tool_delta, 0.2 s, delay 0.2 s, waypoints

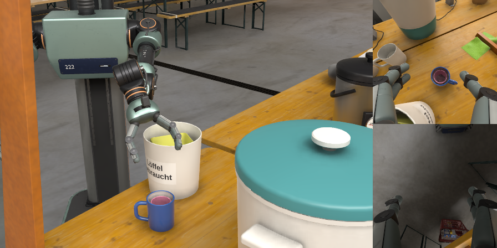R -596 689 1207, 0 100 0, 100 0 5, 126, tips 0 -75 146, 12 74 147, -12 74 147. L -84 555 1084, 35 71 -61, -92 15 -36, 99, tips 0 59 146, 12 -58 147, -12 -57 147. Camera 771, 0 40 91, 100 1 0

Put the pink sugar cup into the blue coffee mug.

R500501500500500500500 L503494478500499500501t500501500i500500500m500500500
